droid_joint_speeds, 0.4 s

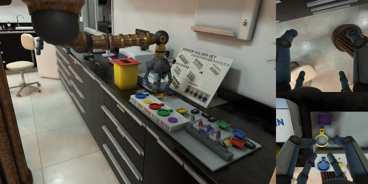R joints -39 74 86 96 106 95 -67, 707 -322 78, -1 0 -100, -98 -20 1, 58, tips 0 -38 179, 39 0 179, 0 39 179, -39 0 179. L joints 67 106 -85 131 -75 83 -25, 508 267 263, 0 0 -100, 0 -100 0, 195, tips 0 110 179, 110 0 179, 0 -110 179, -110 0 179. Torso joints 364. Base. Camera -336 -696 506, 83 40 -39, 45 -89 4

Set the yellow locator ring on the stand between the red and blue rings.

[0.02, 0.01, -0.01, -0.03, 0.00, 0.00, 0.01, 0.71, 0.000, 0.000, 0.000, 0.000, 0.000, 0.000, 0.000, 0.000, 0.000, 0.000, 0.000, 0.000, 0.00, 0.00, 0.00, 0.00, 0.00, 0.00, 0.00, 0.00, 0.000, 0.000, 0.000, 0.000, 0.000, 0.000, 0.000, 0.000, 0.000, 0.000, 0.000, 0.000, 0.000, 0.000, 0.000, 0.000]
